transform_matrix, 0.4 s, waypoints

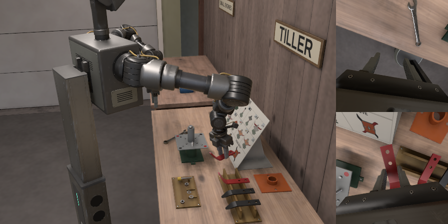R 463 -330 945, 21 1 -98, 6 -100 1, 29. L 441 261 1021, 0 0 -100, -35 -93 0, 64. Base. Camera -485 -1333 1808, 49 77 -42, 83 -55 -4
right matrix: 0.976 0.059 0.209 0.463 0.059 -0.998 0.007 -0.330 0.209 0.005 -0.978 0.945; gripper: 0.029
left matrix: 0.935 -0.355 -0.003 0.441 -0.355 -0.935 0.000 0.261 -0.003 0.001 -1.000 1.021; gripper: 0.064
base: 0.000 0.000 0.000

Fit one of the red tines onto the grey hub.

right matrix: 0.746 0.648 0.156 0.465 0.634 -0.762 0.132 -0.282 0.204 0.001 -0.979 0.959; gripper: 0.020
left matrix: 0.935 -0.355 -0.003 0.440 -0.355 -0.935 0.000 0.260 -0.003 0.001 -1.000 1.021
